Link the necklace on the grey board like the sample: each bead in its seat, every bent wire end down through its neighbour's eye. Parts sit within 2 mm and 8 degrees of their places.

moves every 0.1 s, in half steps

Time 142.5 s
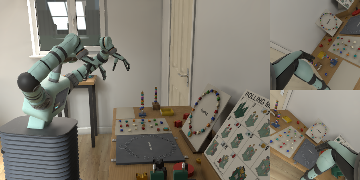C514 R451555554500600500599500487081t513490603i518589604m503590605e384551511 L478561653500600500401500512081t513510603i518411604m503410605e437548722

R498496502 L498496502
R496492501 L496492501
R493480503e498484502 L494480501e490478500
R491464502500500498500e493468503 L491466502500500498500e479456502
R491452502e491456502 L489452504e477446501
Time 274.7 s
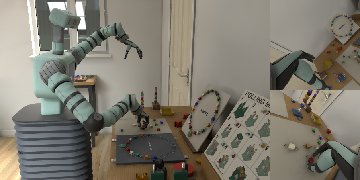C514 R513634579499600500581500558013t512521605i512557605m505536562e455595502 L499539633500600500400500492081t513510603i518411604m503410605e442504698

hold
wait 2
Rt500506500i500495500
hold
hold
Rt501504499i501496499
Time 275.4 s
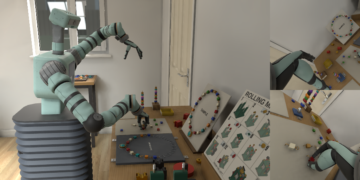C514 R513634579500600500581500558006t512526605i513553605m505536562e455595502 L499539633500600500400500492081t513510603i518411604m503410605e442504698

Rt501510497i502490497m500500498
Rt500501500i500499500m500501500
Rt500506498i500494498m500500499
Rt501512496i501489496m500500497
R498488500t501513496i502487496m500500497
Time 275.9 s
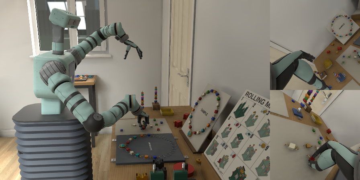C514 R513634579500600500581500558002t513529604i513551605m505537561e455595502 L499539633500600500400500492081t513510603i518411604m503410605e442504698

R498472500i502488496m500500497
R504462493500494502500t501511496i502489496m500500497
R510458480499486504500t501510497i502490497
R520466461498476510500t501508497i501492497m500500497
R530484443497462516500t501507498i501493498
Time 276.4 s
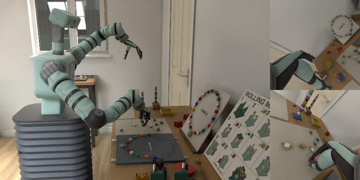C514 R515626574496600499575504566002t513529604i513551605m505537556e459588498 L499539633500600500400500492081t513510603i518411604m503410605e442504698

R538494428496454518500i501494498m500500498
R543496421496450518500t501507498m500500498
R542496427494450517500
R536500438493456515500t501506498m500501498
R524504456494466511500
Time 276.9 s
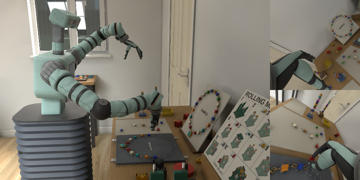C514 R526626554482598489537517591003t513529604i514551605m505537553e466578498 L499539633500600500400500492081t513510603i518411604m503410605e442503698

R512508474497480505500
R505510487498490502500t501508498i501492498
R499510494t501509497i501491497
R498506500t501510497
Rt501509497
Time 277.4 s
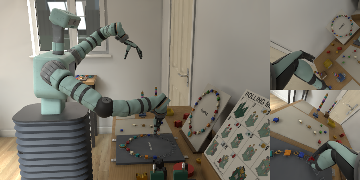C514 R528629550480597486527519594003t513529604i513551605m505538552e468577502 L499539633500600500400500492081t513510603i518411604m503410605e442503698

Rt501508498i501492498
hold
Ri501493498
R496500499t501506499i501494498
R496502499500496502500t501504499i501495498m500500501
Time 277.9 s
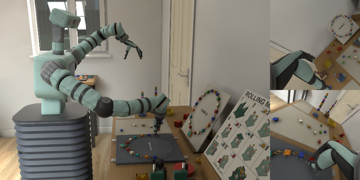C514 R528630550480597486528520594003t513529604i513551605m505538552e468578502 L499539633500600500400500492081t513510603i518411604m503410605e442503698

R496504499t500503499i500497499m500500502
R498506500t500502499i500498499m500499503
R500504500t500503499m500499503
R502500498t501505499i501495499
R500498500498498491500t501508498i501492498
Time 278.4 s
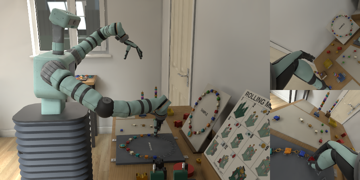C514 R529631550480597485526520595003t513528604i513552605m505537556e468578503 L499539633500600500400500492081t513510603i518411604m503410605e442503698

R493498503493498476500t501510497i502490497m500501499
R491498504493498474500t500509497i501492497m500501498
R495498505501498486500t500507498i501493498
R498498502514500493500t500506498i500494498m500500498
R497500495531500490500m500500499
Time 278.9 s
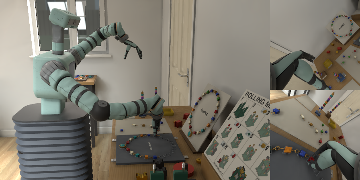C514 R528632551495599486527515595004t513528604i513550605m506538554e464581498 L499539633500600500400500492081t513510603i518411604m503410605e442503698

R495500493531500490500t500506498i500496499
R496498497517500495500
R498498500t500507498m500500501
Ri501495498
hold
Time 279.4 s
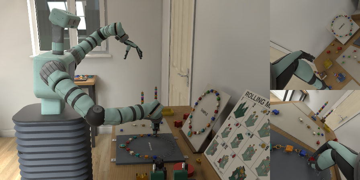C514 R528632550499600500528500596003t513528604i513550605m506538554e459584495 L499539633500600500400500492081t513510603i518411604m503410605e442503698

Rt500503499i500498499
Rt500501500i500500501m500500499
Rt500499500i500501500
Rt500498500i500502500
Rt500498500i500503500
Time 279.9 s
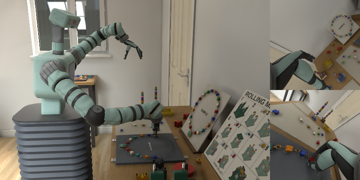C514 R528632550499600500528500596006t513526604i513552605m506538553e460584495 L499539633500600500400500492081t513510603i518411604m503410605e442503698

Rt500497500i500503500
hold
Ri500502500m500500502
Rt500499500m500500505
Rt500499500m500499506
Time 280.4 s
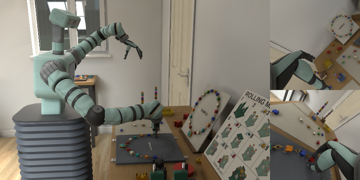C514 R528632550499600500528500596011t513523604i513556605m506537556e460584495 L499539633500600500400500492081t513510603i518411604m503410605e442503698

Ri500501500m500499506
Rt500499500
hold
Rm500500502
hold
R498488502t500499500i500501500
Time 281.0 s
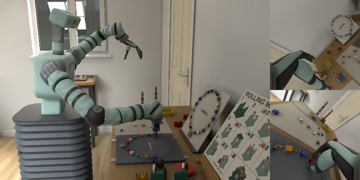C514 R528632550499600500528500596011t513522604i513556605m506536562e460584495 L499539633500600500400500492081t513510603i518411604m503410605e442503698

R498476502
R490470508t500499500
R478470526500502500500
R463478551500506500500
R445490574500508500500
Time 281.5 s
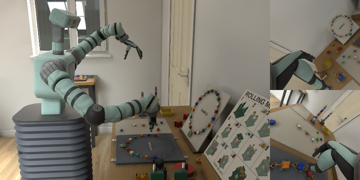C514 R522626558500600500531500595013t513521604i513557605m506536562e459583493 L499539633500600500400500492081t513510603i518411604m503410605e442503698

R434496590500508500500e492524517
R428498601500510500500e496530528
R428500601500510500500
R431506596502510500500
R442514580502508500500
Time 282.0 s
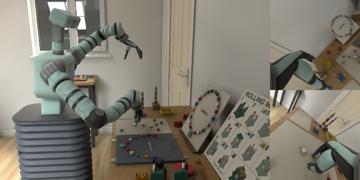C514 R504628585500600500539500592013t513521604i513557605m506536562e459590500 L499539633500600500400500492081t513510603i518411604m503410605e442503698

R457522556
R475518532500502498500
R489508512
hold
hold
R498496498
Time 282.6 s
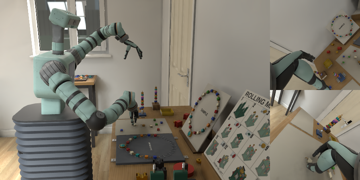C514 R500631591501600500540500591013t513521604i513557605m506536562e458594505 L499539633500600500400500492081t513510603i518411604m503410605e442503698

R498502498
R498510500
R498514500
R498510500
R498504500
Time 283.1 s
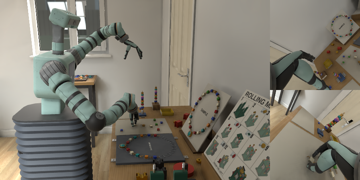C514 R500634591500600500540500591013t513521604i513557605m506536562e457595505 L499539633500600500400500492081t513510603i518411604m503410605e442503698

hold
R498498500
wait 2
Rt500504500i500496500
hold
Rt500504500i500496500
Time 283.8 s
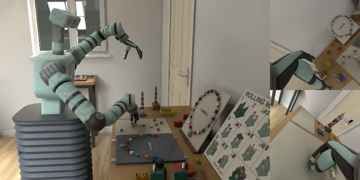C514 R500634591501600500540500591009t513524604i513555605m506536562e456596505 L499539633500600500400500492081t513510603i518411604m503410605e442503698

hold
Rt501507498i501493498m500500499
Rt500501500i500499500m499500500
Rt500503499i500496499
Rt501512496i502488496m500500498
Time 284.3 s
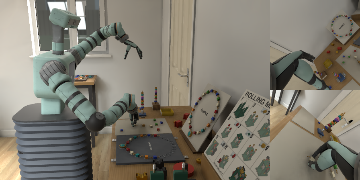C514 R500634591501600500540500591004t513527604i513552605m505536562e456596505 L499539633500600500400500492081t513510603i518411604m503410605e442503698

Rt502521492i503479491m500500497
Rt502519492i503481491
R498488500t502518493i501482492m500500497
R498472500
R506460491500502502500t506517494i497482492m500500497
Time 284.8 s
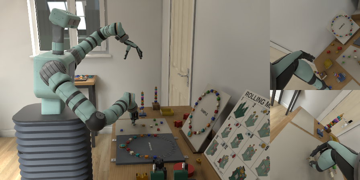C514 R500632591501600500540500591000t509530603i520548604m505536558e457594505 L499539633500600500400500492081t513510603i518411604m503410605e442503698

R519458475499504506500t508517494i497483492
R536466454496506507500t509516494i497484492m500500497
R555484432494508509500t509513495i498486494
R569494416494510511500t507511496i500490496m500500498e508472479
R577498408493510513500t503509497i500493497m500501498e511474486
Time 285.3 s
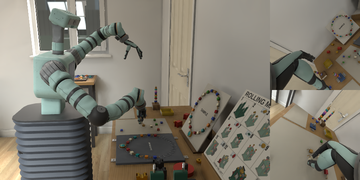C514 R512626576493600496546507589002t517528604i513549604m505536554e461586499 L499539633500600500400500492081t513510603i518411604m503410605e442503698

R579496404493512513500t499507498i500495498
R580496402493512513500i501494498
R574498411493510513500t498509497i501491497
R563500423496510511500t499511496i502489496
R547504442496508507500t500512496i502488496
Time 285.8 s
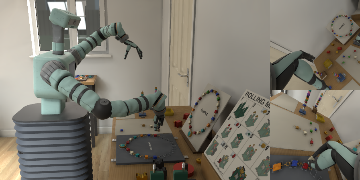C514 R532626551479597493553517583003t516529604i513550604m505537553e467578500 L499539633500600500400500492081t513510603i518411604m503410605e442503698

R526510465495504503500t500513496i502487496
R512512484498502502500i502487495
R503512496i502486495
R498508500t499511496i502488496
Rt499510497i502490497
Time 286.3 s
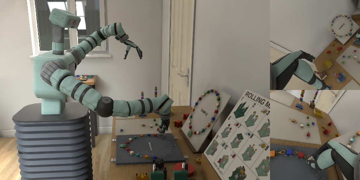C514 R536629546476597493554520582002t515529604i513550605m505537553e468577503 L499539633500600500400500492081t513510603i518411604m503410605e442503698

Rt499509497i502491497
Rt499507498i501492497
Rt499506498i500493497
R498498502500496500500t499505499i500494498
R498502500502486500500
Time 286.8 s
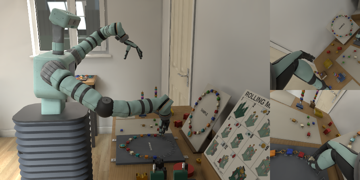C514 R536630546476597492553520582003t514528604i513551605m505537553e468578503 L499539633500600500400500492081t513510603i518411604m503410605e442503698

R498504500504484501500t500508498i501492498
R498504500
R498502500
R500500498t500507498i501493498
R500498498493500492500t500505498i501494498
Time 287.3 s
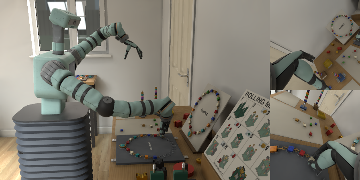C514 R537631546476597492547518586003t513528604i513551605m505537553e469578505 L499539633500600500400500492081t513510603i518411604m503410605e442503698

R495498503486498479500t500504499i501495499m500500501
R493500505487496477500t500503499i501496499m500500502
R497500505495498487500t500504499
R498500502510500490500m500500502
R495500495526500481500t499504499
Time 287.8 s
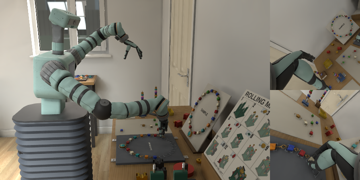C514 R537632547491599487549515586004t514527604i514550605m505537555e465580500 L499539633500600500400500492081t513510603i518411604m503410605e442503698

R493500492526500481500
R495498495514500491500
R498498500505500497500
hold
hold
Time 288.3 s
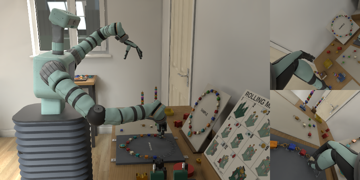C514 R536632546500600500550500587004t514527604i514550605m505537555e460584496 L499539633500600500400500492081t513510603i518411604m503410605e442504698

Rt499503499i500498499
Rt500501500i500501500
Rt500499500
Rt500498500i500502500
Rt500497500i500502500
Rt500497500i500503500
R498496500t500496500i500503500
hold
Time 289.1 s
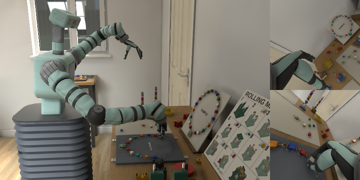C514 R537632546500600500550500587011t514523604i514554605m505537555e460584496 L499539633500600500400500492081t513510603i518411604m503410605e442503698

Rm500500501
Rt499500500i499501500m500499503
Ri499501500m500500502
Rm500500502
Rm500500502
R498488502t500499500i500502500
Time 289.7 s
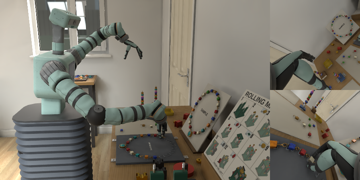C514 R536632546500600500550500587012t513522604i513556605m505536559e460584496 L499539633500600500400500492081t513510603i518411604m503410605e442503698

R498474502m500500502
R498468512500506500500m500500502
R495472532500518500500m500500502
R492480558500534500500m500500502
R490488586500550500500
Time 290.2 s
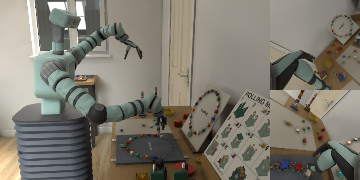C514 R536626555500600499565501576014t513521604i513558605m505536562e461583496 L499539633500600500400500492081t513510603i518411604m503410605e442503698

R490494606500560500500
R489496618500566500500e522530582
R489498620502568498500
R488504614502568498500
R490512594500556498500
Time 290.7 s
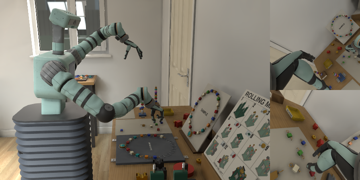C514 R534627587500600500597500525014t513521604i513558605m505536562e466590518 L499539633500600500400500492081t513510603i518411604m503410605e442504698

R490522565498538500500
R492520537500524500500
R495510513
hold
hold
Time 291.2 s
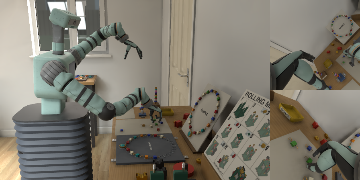C514 R533631594500600500600500510014t513521604i513558605m505536562e466592530 L499539633500600500400500492081t513510603i518411604m503410605e442503698

hold
hold
hold
R500498498
hold
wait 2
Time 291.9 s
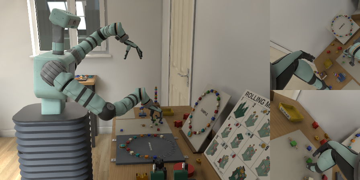C514 R533631594500600500599500510014t513521604i513558605m505536562e466592530 L499539633500600500400500492081t513510603i518411604m503410605e442504698

R498504498
R498512498
R498512498
R498508500
R498502500
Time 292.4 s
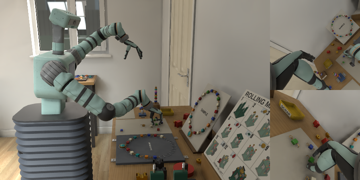C514 R533634594500600500599500510014t513521604i513558605m505536562e465593531 L499539633500600500400500492081t513510603i518411604m503410605e442504698

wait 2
Rt500505500i500496500
hold
Ri500496500
Rt500503500i500496500
Ri500498500
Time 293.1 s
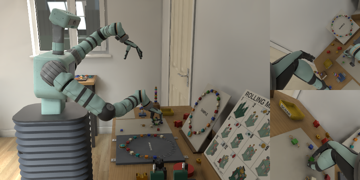C514 R533634594500600500599500510007t513526604i513554605m505536562e465593531 L499539633500600500400500492081t513510603i518411604m503410605e442504698

Rt501511497i502489497m500500499
Rt500501500i500499500m500500501
Rt500507498i501493498m500500499
Rt501512496i502488496m500500497
Rt501513495i502487495m500500497
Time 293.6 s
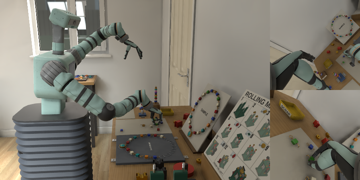C514 R533634594500600500599500510002t513529604i514551605m505536561e465593531 L499539633500600500400500492081t513510603i518411604m503410605e442504698

R498488498t501512496i501488496m500500497
R498472498t501510497i501490497m500500497
R501462488500496500500
R504458470502492502500t501509497i502491497m500500497
R508466444505484507500t501508497i501492497
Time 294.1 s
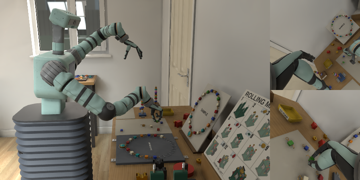C514 R534627591499600501599501513002t513529604i514551605m505537556e466591527 L499539633500600500400500492081t513510603i518411604m503410605e442504698

R513482417504476511500t500507498i500493498m500500498e504478425
R518494397505470513500t500506498i500494498m500500498
R520496386505466515500t501507498i501493498m500501498
R521498382505466515500i501493498
R523496382503466515500t501506498
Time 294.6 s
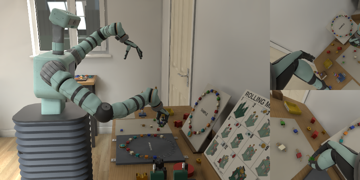C514 R539626563486599503591512541003t513529604i513551605m505537553e466585506 L499539633500600500400500492081t513510603i518411604m503410605e442503698

R520496394501468515500
R515498409501470513500
R511506431500478508500
R507510458499486504500
R502512482t501508498
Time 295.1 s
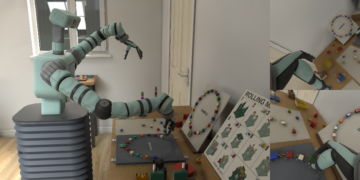C514 R543627541476597500577519561003t513528604i513551605m505538553e467580502 L499539633500600500400500492081t513510603i518411604m503410605e442503698

R499512494500498502500i501493498
R496508499
R496500501498500500500
Rt500506498i501493498
Ri501494498
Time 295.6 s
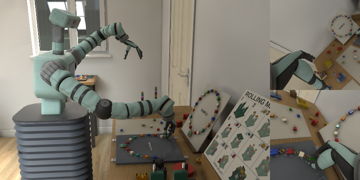C514 R543629540475597499576520561003t513529604i513551605m505538553e467580503 L499539633500600500400500492081t513510603i518411604m503410605e442503698

Rt500505499
Ri501495498
Rm500500501
R498496502t501506498
Rt501507498i501493498
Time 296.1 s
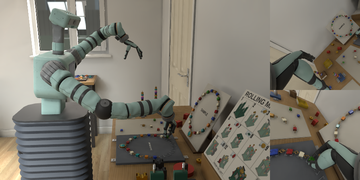C514 R543629540475597499576520561003t513528604i513551605m505538554e467580503 L499539633500600500400500492081t513510603i518411604m503410605e442503698

Rt501508498i501492498m500500499
Rt501509497i501491497
hold
Rt501508498i501492498
R498500502t501507498i501493498
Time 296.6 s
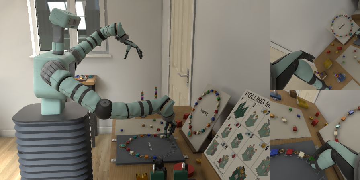C514 R543629540475597499576520561003t513529604i513551605m506537553e467580503 L499539633500600500400500492081t513510603i518411604m503410605e442503698

R496502501
R496504499502498500500t501506498i501493498
R498506500t501505499i501494499
R500502498i501495499m500500501
R501500496496500497500t500504499m500500502
